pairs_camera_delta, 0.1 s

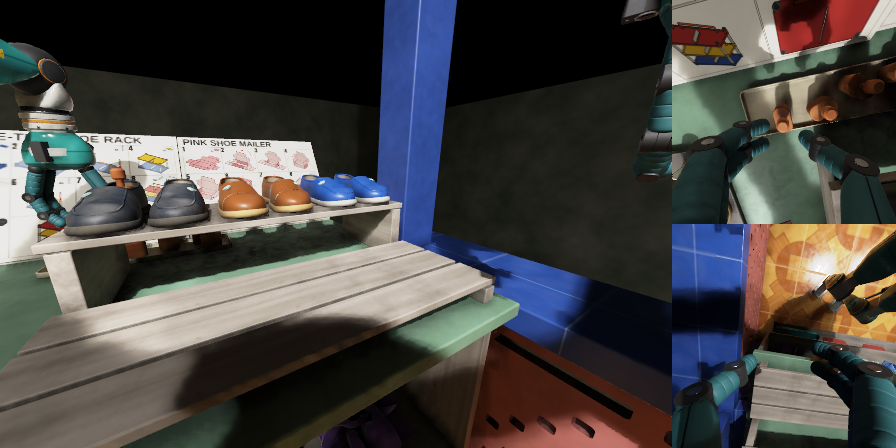R 252 -50 180, -1 97 26, -74 17 -66, 59, tips 0 -39 146, 12 37 147, -12 37 147. L -475 -14 446, -3 95 32, 97 -5 25, 31, tips 0 25 146, 12 -24 146, -12 -24 147. Base. Head 0 15. Camera 203, 0 -97 -26

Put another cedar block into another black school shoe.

R: position x=+0 y=+0 z=+0 grip=+1 thumb thumb_x=+0 thumb_y=+0 thumb_z=+0 index index_x=+0 index_y=+1 index_z=+0 middle middle_x=+0 middle_y=+0 middle_z=+0 | L: position x=+0 y=+22 z=+7 grip=-11 thumb thumb_x=+0 thumb_y=-8 thumb_z=+0 index index_x=+0 index_y=+7 index_z=+0 middle middle_x=+0 middle_y=+8 middle_z=+0 | base forward=+0 left=+0 turn_left=+0.0
